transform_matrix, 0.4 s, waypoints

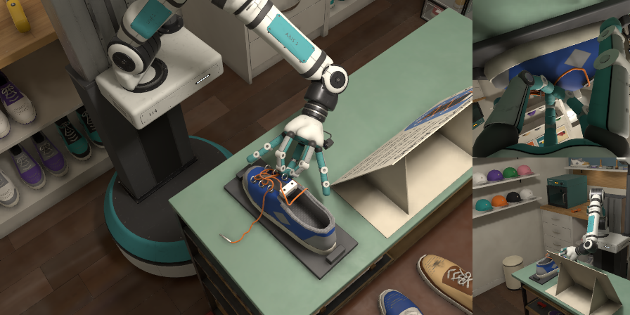R 609 43 95, 26 -84 -48, 33 -39 86, 0, tips 0 -6 134, 102 -33 138, 5 5 135, -6 5 136, -99 -32 141. Base. Camera 1087 -420 1114, -48 33 -81, 66 75 -8
matrix: 0.907 0.331 0.262 0.609 0.384 -0.393 -0.835 0.043 -0.174 0.858 -0.484 0.095; gripper: 0.000; thumb: 0.000 -0.006 0.134; index: 0.102 -0.033 0.138; middle: 0.005 0.005 0.135; ring: -0.006 0.005 0.136; little: -0.099 -0.032 0.141
base: 0.000 0.000 0.000

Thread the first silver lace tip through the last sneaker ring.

matrix: 0.907 0.334 0.258 0.608 0.383 -0.394 -0.836 0.044 -0.177 0.856 -0.485 0.101; thumb: 0.000 0.005 0.126; index: 0.093 -0.030 0.143; middle: -0.003 -0.003 0.128; ring: 0.003 -0.004 0.128; little: -0.101 -0.032 0.139
